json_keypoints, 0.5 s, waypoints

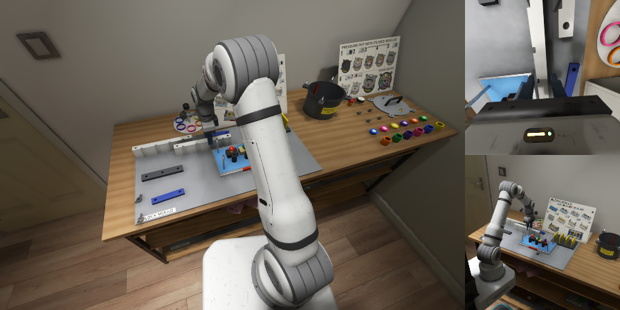R 596 187 72, 0 0 -100, 98 18 0, 34. Base. Camera 0 143 678, 63 -6 -77, -10 -99 0
{"arm": {"points": [596.8, 187.5, 192.3, 570.1, 182.2, 72.4, 622.7, 191.9, 72.2]}, "base": [0.0, 0.0, 0.000]}

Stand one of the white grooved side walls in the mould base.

{"arm": {"points": [596.6, 187.3, 179.0, 569.9, 182.0, 59.1, 622.5, 191.7, 58.9]}, "base": [0.1, 0.0, 0.000]}
